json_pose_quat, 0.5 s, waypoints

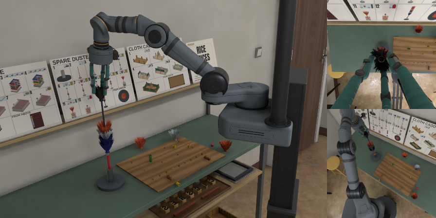R 697 146 487, 21 -8 -98, 30 -94 14, 43. Base. Camera -136 1270 888, 40 -85 -35, -91 -41 -4
{"arm": {"position": [0.697, 0.146, 0.487], "rotation": [0.055, 0.981, 0.159, 0.096], "gripper": 0.043}, "base": [0.000, 0.000, 0.000]}

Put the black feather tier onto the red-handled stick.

{"arm": {"position": [0.696, 0.146, 0.448], "rotation": [0.054, 0.981, 0.159, 0.097], "gripper": 0.056}}
